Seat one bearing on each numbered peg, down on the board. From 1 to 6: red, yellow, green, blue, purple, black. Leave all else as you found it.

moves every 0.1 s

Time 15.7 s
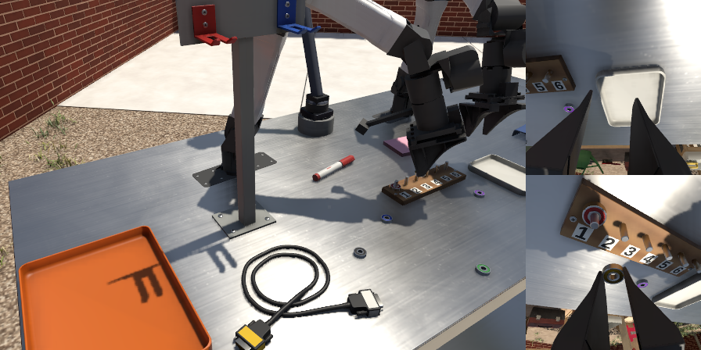C532 R581607424538592490526499596021 L626603458505598479597500523042

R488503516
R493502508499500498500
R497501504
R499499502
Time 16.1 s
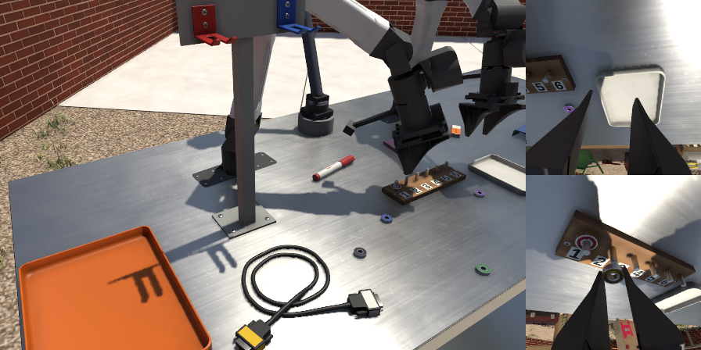C532 R577609427540591491525499597021 L626603458505598479597500523042

hold
hold
R500503502500500499500
R499508503501500500500
R499511503
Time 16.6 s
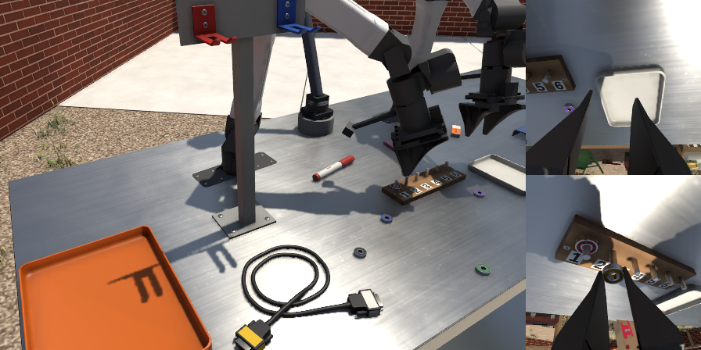C532 R577611428539591491525499597021 L626603458505598479597500523042

R500512502501500501500
R499512502
R499511502
R502507501
